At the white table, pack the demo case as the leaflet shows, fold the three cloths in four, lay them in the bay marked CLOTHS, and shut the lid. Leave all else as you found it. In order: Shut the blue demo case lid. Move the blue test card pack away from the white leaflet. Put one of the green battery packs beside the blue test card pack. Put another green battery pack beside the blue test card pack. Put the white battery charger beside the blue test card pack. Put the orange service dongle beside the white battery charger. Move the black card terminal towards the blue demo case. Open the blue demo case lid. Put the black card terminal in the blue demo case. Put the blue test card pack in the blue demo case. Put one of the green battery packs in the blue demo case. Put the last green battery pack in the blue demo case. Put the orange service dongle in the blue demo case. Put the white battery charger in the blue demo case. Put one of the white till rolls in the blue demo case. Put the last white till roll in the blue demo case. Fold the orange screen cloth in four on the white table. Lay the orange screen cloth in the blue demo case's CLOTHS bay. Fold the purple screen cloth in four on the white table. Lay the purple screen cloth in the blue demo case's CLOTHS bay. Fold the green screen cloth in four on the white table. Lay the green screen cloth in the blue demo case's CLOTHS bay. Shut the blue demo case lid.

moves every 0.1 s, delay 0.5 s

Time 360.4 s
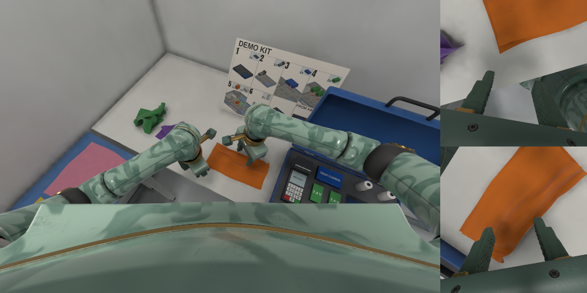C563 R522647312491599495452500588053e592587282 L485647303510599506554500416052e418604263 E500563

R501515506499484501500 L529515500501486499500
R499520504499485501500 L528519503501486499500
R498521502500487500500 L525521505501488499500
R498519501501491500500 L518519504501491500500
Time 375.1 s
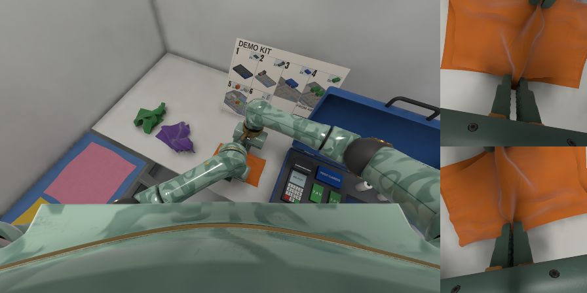C563 R525659323491598484412500547003e583588285 L513658301508598516588500453009e445609258 E500563

R500496500 L501495499e499499503
Le498499503
R500499500
hold
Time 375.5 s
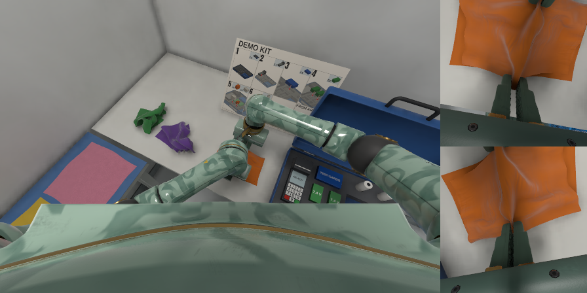C563 R525655323491598484412500547003e584587286 L513654301508598516588500453009e445609257 E500563

hold
L500500500e495498507
Le488494522
L499499501e483489532
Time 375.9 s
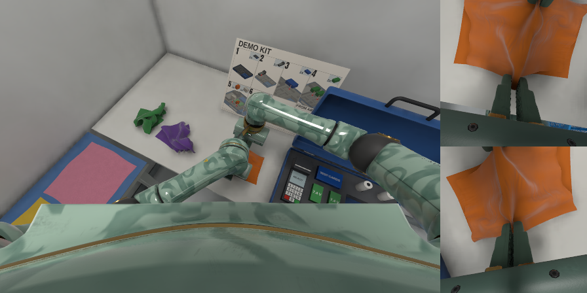C563 R525653323491598484412500547003e585586287 L513653301508598516588500453009e446609258 E500563

L499499501499500499500e484485535
Le486481536
Le489479536
Le493476536
R500499500 L500499500e496477531
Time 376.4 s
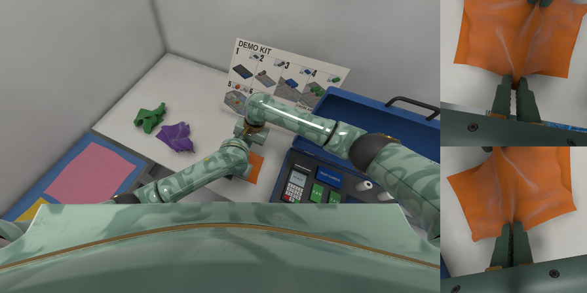C563 R525653323491598484412500547003e585586287 L513653301508598516588501453009e443607263 E500563

R500496500 L500496500e498485519
R500493499 L500493500e499494507
R500487499 L500487500e500496504
R500483500 L500482499e500495505
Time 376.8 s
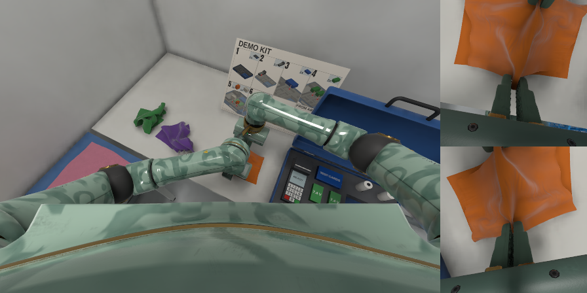C563 R525653323491598484412500547003e585586287 L513653301508598516588500453009e437599278 E500563

R500480500 L500480500
R500478500 L500478500
R500478500 L500478499
R500478500 L500478499
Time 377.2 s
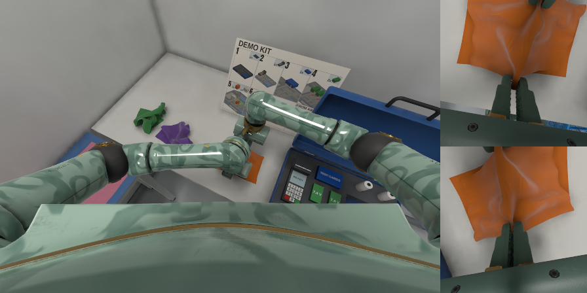C563 R525652323491598484412500547003e586585287 L513652301508598515588500453009e436593287 E500563

R500478500 L500478499
R500478500 L500478500
R500478500 L500478500
R500478500500500500500 L500478499
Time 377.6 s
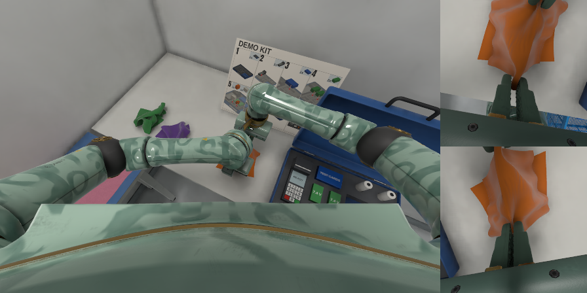C563 R525643323491598484412500547003e588582289 L513643301509598515588499453009e436590290 E500563

R500478500 L500479499
R501478500 L500479500
R500480500 L500480499500499500500
R500483500e501493504 L500482499
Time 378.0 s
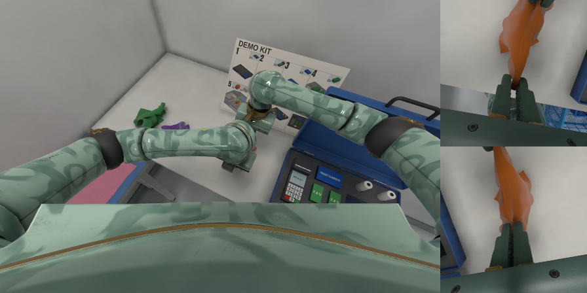C563 R525633323491598484412500547003e590577292 L513633301508598515588500453009e436587293 E500563

R500487500 L500486499
R500491500 L500491499
hold
L500499500
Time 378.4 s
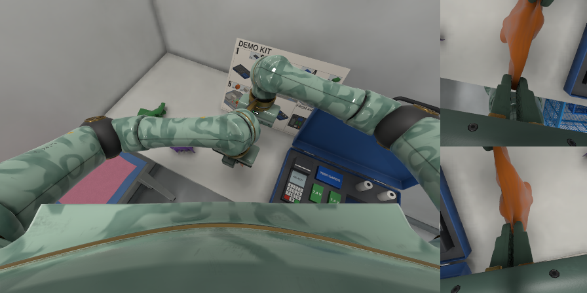C563 R525625323491598485412500547003e592571294 L513624300508598515588500453009e437581298 E500563

hold
hold
hold
hold
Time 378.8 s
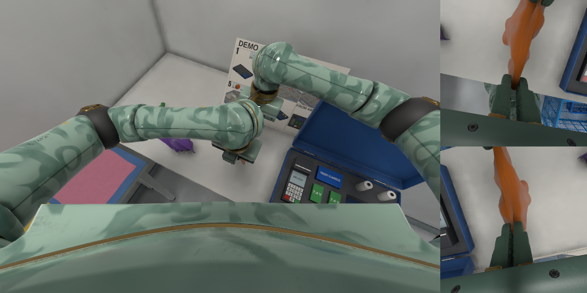C563 R525618323491598484412500547003e593568296 L513617300508598515589500454009e438577301 E500563

hold
hold
hold
hold
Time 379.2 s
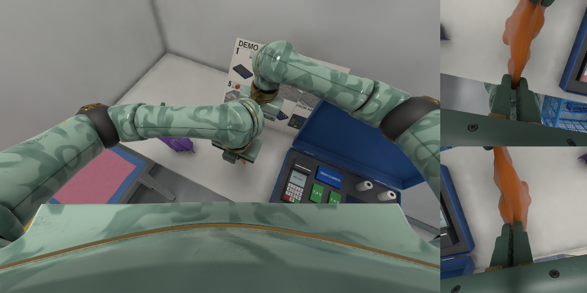C563 R525618323492598484412500547003e593568296 L513617300508599515589500454009e438577301 E500563

hold
hold
hold
hold
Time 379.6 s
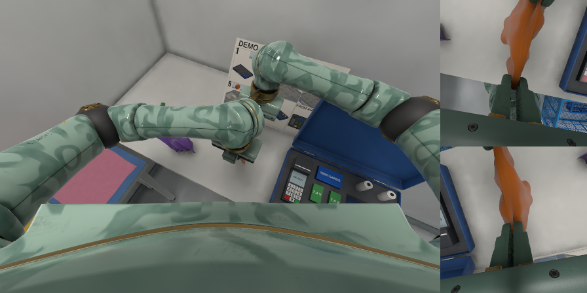C563 R525618323492598484412500547003e593568296 L513617300508598515589500454009e438577301 E500563

hold
hold
hold
hold
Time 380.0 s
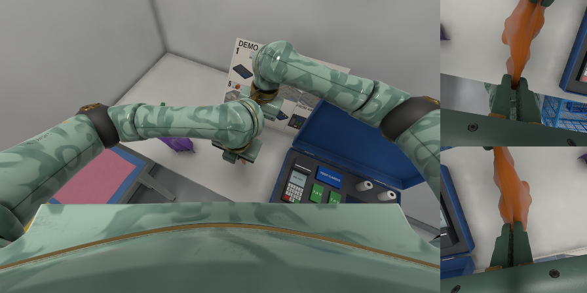C563 R525618323492598484412500547003e593568296 L513617300508598515589500454009e438577301 E500563

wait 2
B500500498
B500500492
B500500484
B501499476
B501499468
B500499460
B500499453
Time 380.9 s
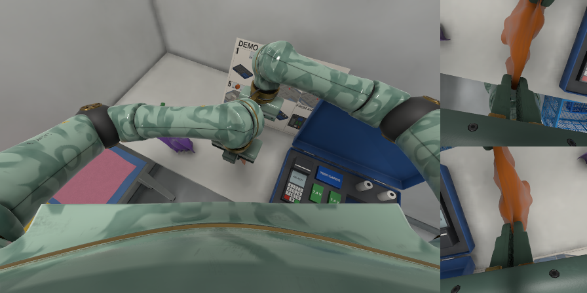C563 R525618323492598484412500547003e593568296 L513617300508598515589500454009e438577301 E500563

B501499448
B501499442
B501498437
B501498431
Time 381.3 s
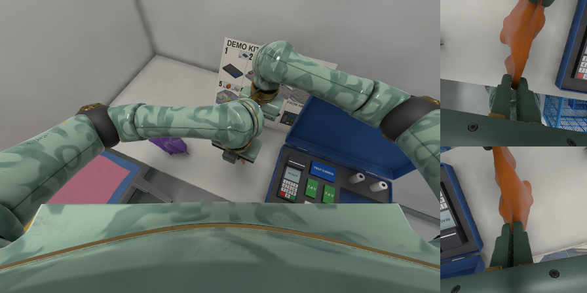C563 R525618323492598484412500547003e593568296 L513617300508598515589500454009e438577301 E500563

B501498428
B501498424
B501498422
B501498420
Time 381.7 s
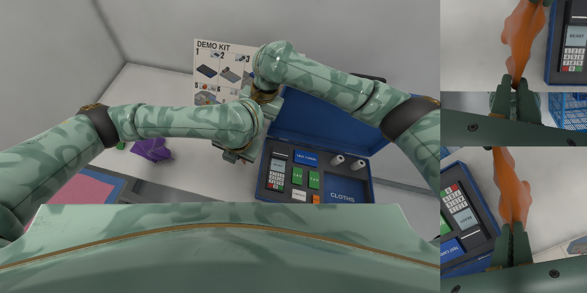C563 R525618323492598484412500547003e593568296 L513617300508598515589500454009e438577301 E500563

B501498420
B501498420
B501498419
B501499421
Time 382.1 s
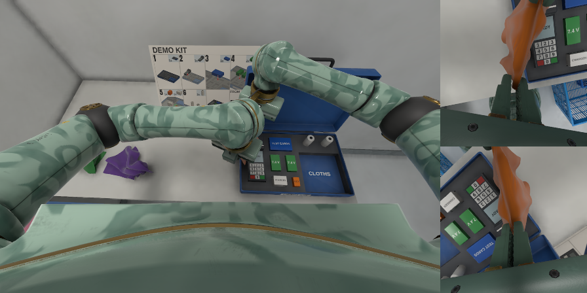C563 R525618323491598484412500547003e593568296 L513617300508599515589500454009e438577301 E500563

B501499424
B501498428
B501498432
B501498437
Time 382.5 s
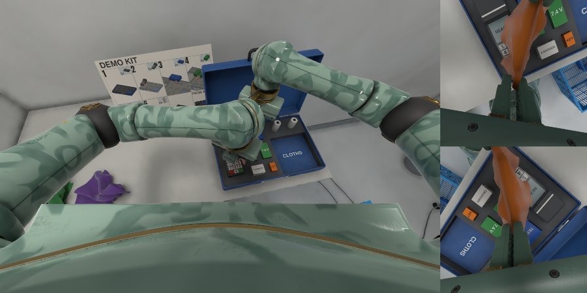C563 R525618323491598484412500547003e593568296 L513617300508599515589500454009e438577301 E500563

B501499442
B501499447
B501499454
B501499461
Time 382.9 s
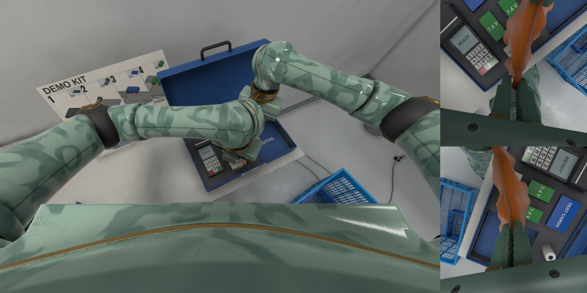C563 R525618323491598484412500547003e593568296 L513617300508598515589500454008e438577301 E500563

B500499467
B500499475
B500500484
B500500491
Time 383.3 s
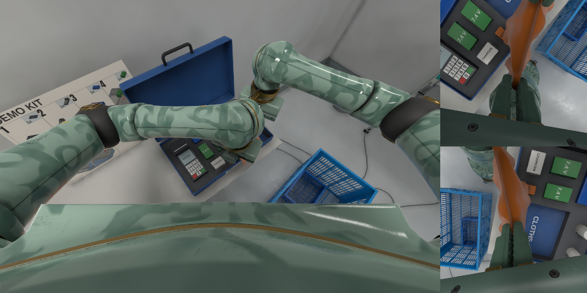C563 R525618323491598484412500547003e593568296 L513617300508599515589500454008e438577301 E500563

hold
hold
hold
hold
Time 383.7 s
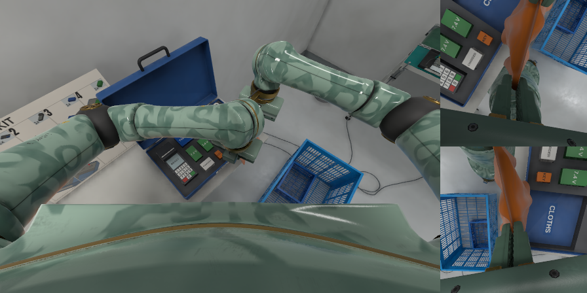C563 R525618323491598484412500547003e593568296 L513617300508598515589500454008e437577301 E500563

hold
hold
hold
hold
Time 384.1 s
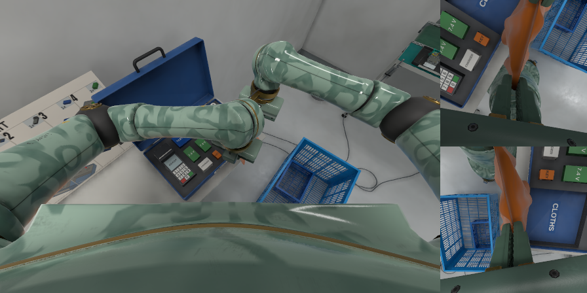C563 R525618323491598484412500547003e593568296 L513617300508598515589500454008e438577301 E500563

hold
hold
R499500504500501501500 L498499504500501501500
R498499509501503502500 L496499510501503502500
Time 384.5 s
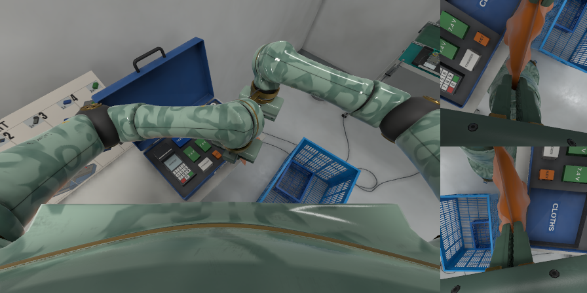C563 R525618323492598484412500547003e593568296 L513617300508598515589500454008e438577301 E500563

R497499517502505502500 L493500519502504503500
R495499523503506503500 L490500526502506504500
R494500528503507504500 L487499530502508504500
R494500529503508505500 L487499532503508504500e493499500
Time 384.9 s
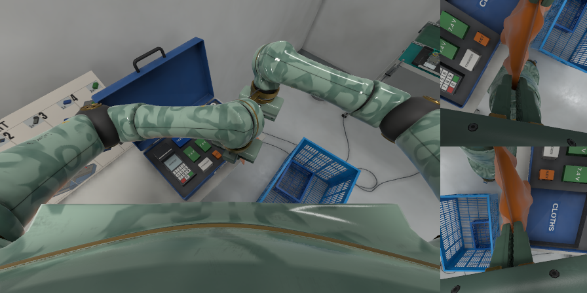C563 R525618323492598484412500547003e593568296 L513617300508598515589500454008e438577301 E500563

R494500529504508505500 L487500532504507505500e495500500
R493501529505507505500 L486501532504507505500e496499500
R492504529505506505500 L485504532504507505500
R491506528505506505500 L485506531504506505500
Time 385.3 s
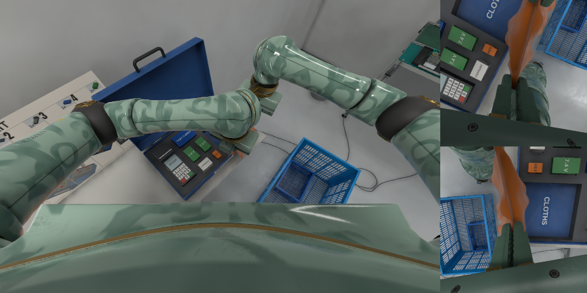C563 R524617330487598487415496552003e591569297 L510617308505598517585505448008e436575302 E500563

R490508528505506505500 L484508530505505506500
R489508527505506505500 L484509529505505506500
R489509525505505504500 L485510527505505505500
R490510523505504504500 L485510525504504504500
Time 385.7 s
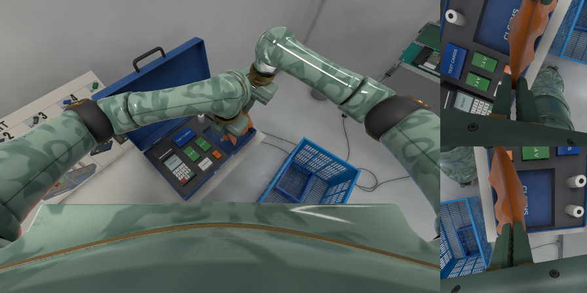C563 R521618344479598494422487561003e586570298 L505617323501598522578513439008e433574302 E500563

R491512519505503504500 L487511520503503504500
R491513514504502503500 L488513514503501503500
R492512510503501502500 L490513509503500502500
R492511508503500502500 L491512507503500502500
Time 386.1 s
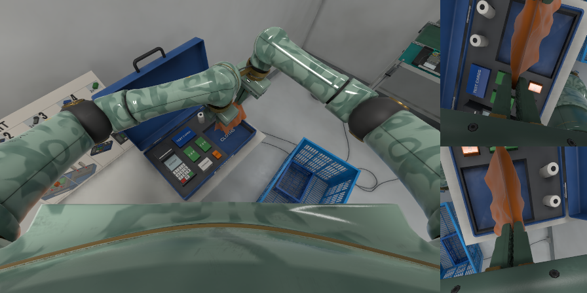C563 R517621355472596501428478566003e579572299 L499620335496596527572522434008e432574302 E500563

R495509506 L493509505502500502500
R497506504 L496506503
R499502502501501500500 L498503500
hold
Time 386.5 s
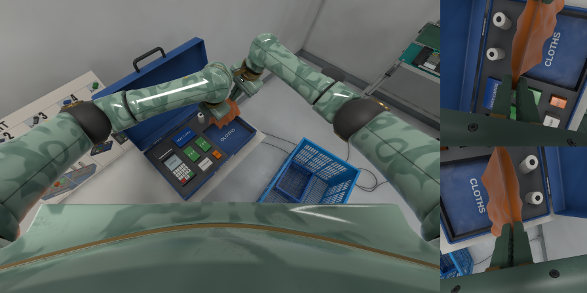C563 R512626364466594509433470568003e572574300 L494625346491594533566530431008e431575301 E500563

R501499500
hold
L500501499
hold
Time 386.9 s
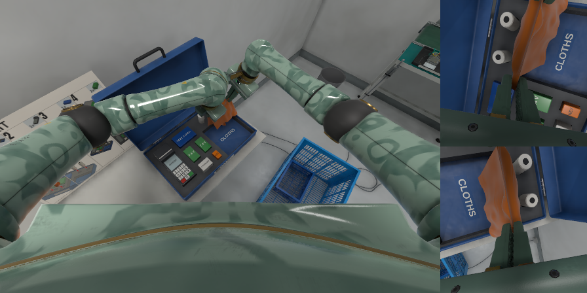C563 R509631367464593511434466567003e568574300 L490630350489593536566534432008e430576300 E500563

hold
hold
hold
hold
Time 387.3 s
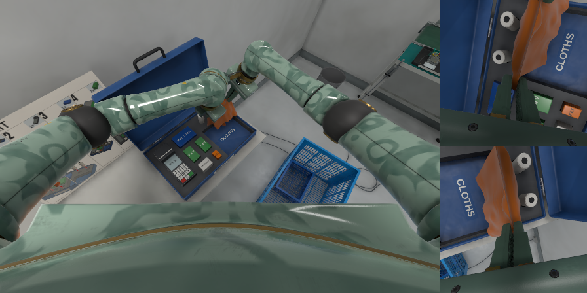C563 R509631368464593512435466568003e568575300 L490630350489593536566534432008e430576300 E500563

hold
hold
R501495499500500499500 L500496498
R502490498499500498500 L501491497499500498500
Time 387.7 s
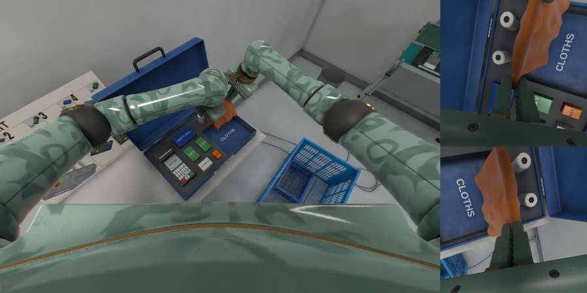C563 R509631368464593512435466568003e568575300 L490630350489593536566534432008e430576300 E500563

R503483498497500496500 L502484496497500496500
R504477497495500495500 L503478495495500496500
R504474494494500494500 L503474493494500495500
R503474491494500494500 L502474490494500494500
R502475486494500494500 L501476485494500494500
R501477480494500494500 L499478480493499494500
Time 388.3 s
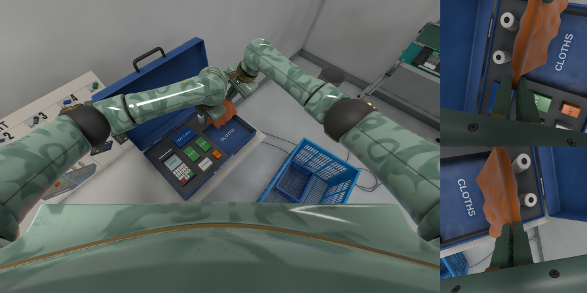C563 R509629367465593511434467568003e568574300 L491629349490593535566533432008e429576300 E500563

R499480477494500493500 L498481477493499494500
R499481476494500493500 L498482476494500495500
R499482476494499494500 L498483476494500495500
R499484478495499495500 L498485478495500495500
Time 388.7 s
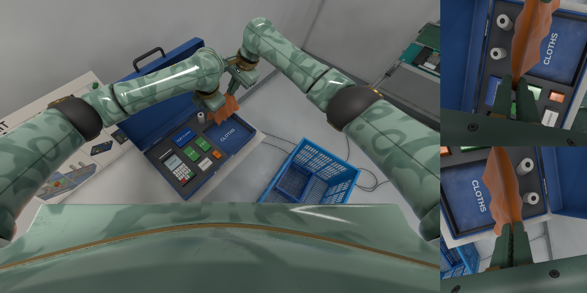C563 R510620365471596504433477570003e567568304 L492620347497596529567523430008e426572302 E500563

R500488483496500495500 L498489484496500496500
R500493490497500497500 L499493490497500498500
R500497495 L499497495
R501498498499500499500 L500499498
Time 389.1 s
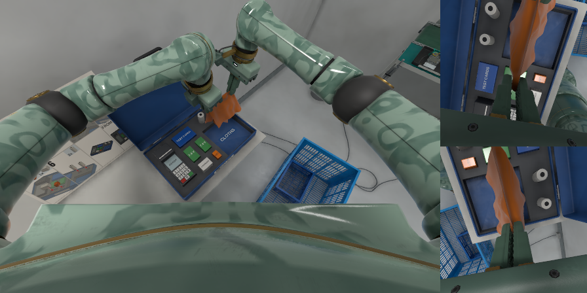C563 R510610356481598495431491572003e569564305 L491609337507598518569509429008e420568303 E500563

hold
hold
hold
hold
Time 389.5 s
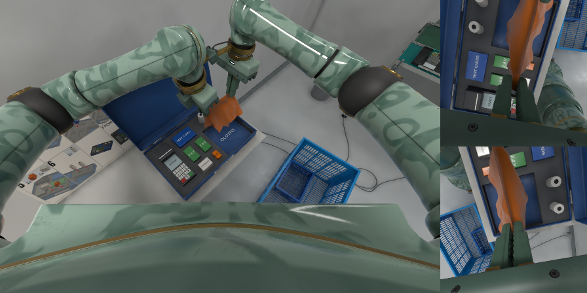C563 R509605349487598489430499572003e570560307 L490604330512598513570500428008e416566303 E500563

hold
R501495499e502493500 L500495500e497486503
R501487499e502481500 L500487500e494465506
R501478499e502473500 L500479499e494452506
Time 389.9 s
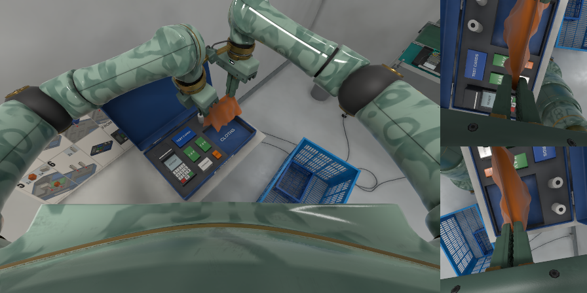C563 R509605348487598488431500572003e570560307 L490604330512598512570500428008e415566303 E500563

R501474499e502470500 L500474499e495450505
R501477499e501473499 L500476500e497458503
R501480500e500477498 L500480500e498464501
R501480500e500477498 L500480500e498464501
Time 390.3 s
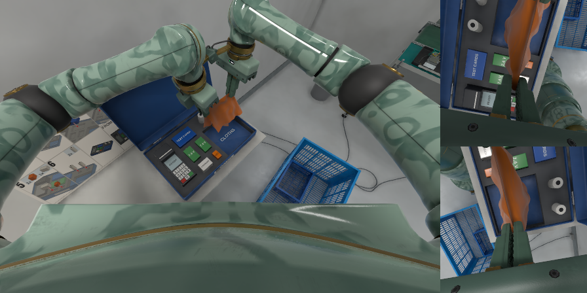C563 R509605348487598488431500572003e570559307 L490604330512599512570500428008e415564303 E500563

R501483500e499480498 L500483500e499467500
R501490500e499485498 L500490500e500474500
Le500487500
hold
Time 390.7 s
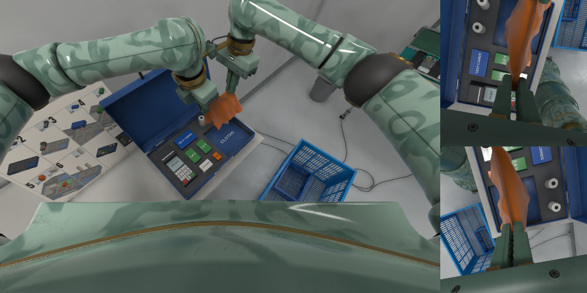C563 R509603350487598488431500572003e570555309 L490602331512599512570500428008e413552307 E500563

R500500500
hold
hold
hold
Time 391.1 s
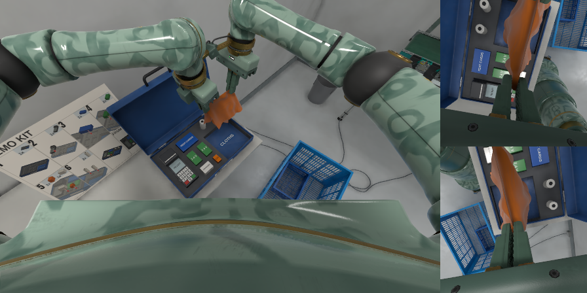C563 R509604351487598488430500572003e570555309 L490604333512599512570500428008e413547309 E500563

hold
hold
hold
hold
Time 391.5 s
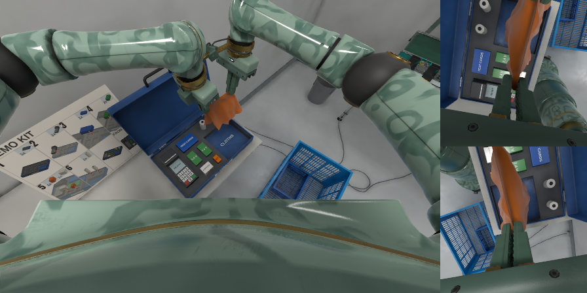C563 R509605351487598488430500572003e570556309 L490604333512599512570500428008e413546309 E500563

R500499499500500500517
hold
hold
hold
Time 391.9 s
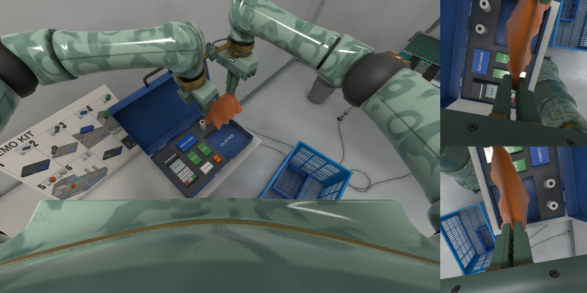C563 R509605351487598488430500572003e570555309 L490604333512599512570500428008e413546309 E500563

R500499500500500500525
hold
R500500499
hold
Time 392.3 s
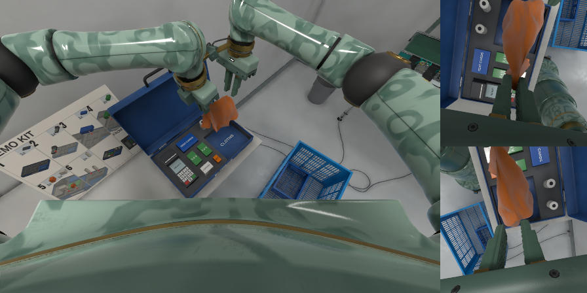C563 R509605351487598488430500572020e570555309 L490605333512599512570500428008e413546309 E500563

hold
hold
hold
hold
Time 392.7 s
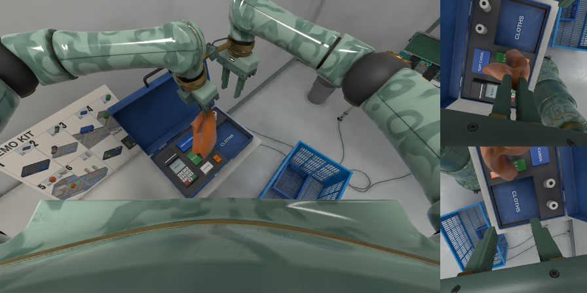C563 R509605351488598488430500572045e569555309 L490604333512599512570500428008e413546309 E500563

R500499499
hold
hold
hold
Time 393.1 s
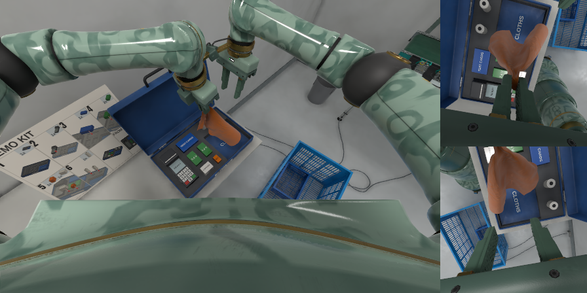C563 R509605351487598488430500572045e570555309 L490604333512599512570500428008e413546309 E500563

hold
hold
hold
hold
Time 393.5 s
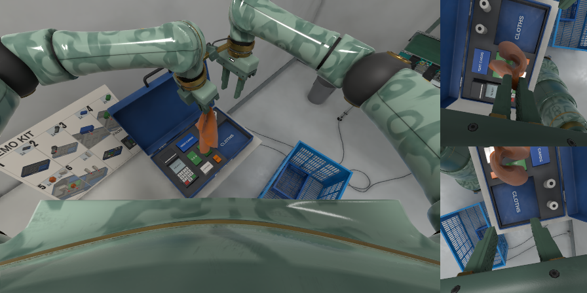C563 R509605351487598488430500572045e570555309 L490604333512599512570500428008e413546309 E500563

R503497501500500501503 L499498499499502500500
R505495502499500502512 L499497497499505501500
R509493504497500503500 L500496496498509503500
R512492506496500504504 L500496494497513505500
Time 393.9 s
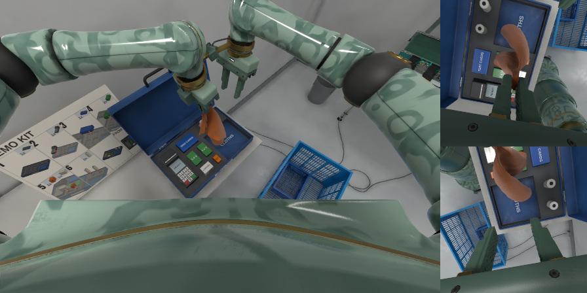C563 R509605351487598488430500572045e570555309 L490604333512599512570500428008e413546309 E500563

R511494505496500504500 L500496495497516505500
R508497503496501504500 L500497495498516503500
R506500501496502504500 L499498496499517502500
R505502499497502504503 L499499497499518502500
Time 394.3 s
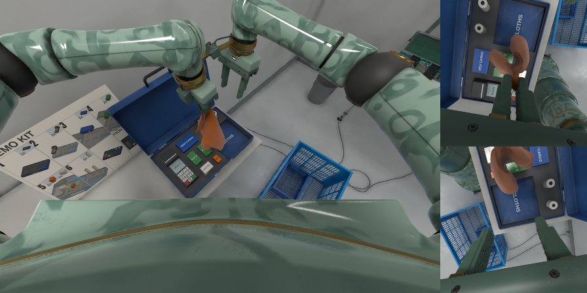C563 R510604351486598487430500572057e571555309 L490604332512599511567500426008e413546309 E500563

R505503499497501504500 L500500497500517502500
R505503500497501504500 L501500497500517502500
R504502500497502503500 L501499497500517502500
R504502499497502503500 L500499497500518502500
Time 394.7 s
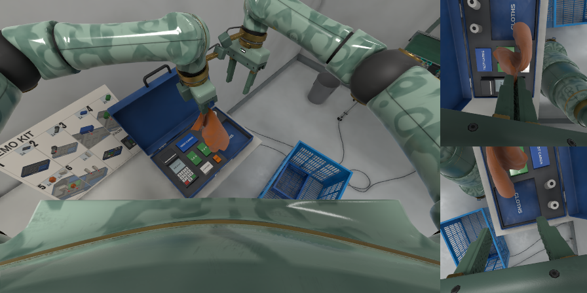C563 R514602354481596482431500572061e572554309 L490603331507600505551501414003e415544310 E500563

R504503499497501503500 L500499497500518502500
R505504499496501504504 L500499498500517502500
R505503500496502504500 L500499498499517502500
R505502500497502503500 L500499497499517502500
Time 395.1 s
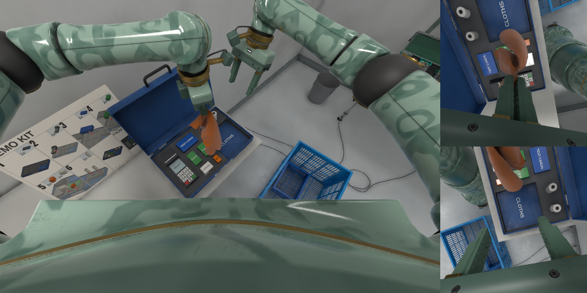C563 R517603354474594477432499574064e575556308 L490603329506600503527501404003e416545310 E500563

R504502499497501503500 L500500497500517501500
R504503499497501504500 L500500497500518501500
R503503498497502503500 L499499497501518502500
R503504497497502503503 L500499498501517502500
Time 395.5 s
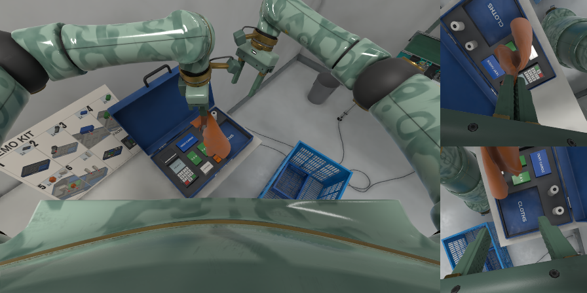C563 R519605354468591473434500575068e576557307 L490602328503600501496501400003e418546310 E500563

R502504497498501504500 L500499498501517502500e502506500
R501504497498501504500 L500499498502517502500
R501504496497502503500 L499500498502517502500
R501503496497502503500 L499500498502517501500
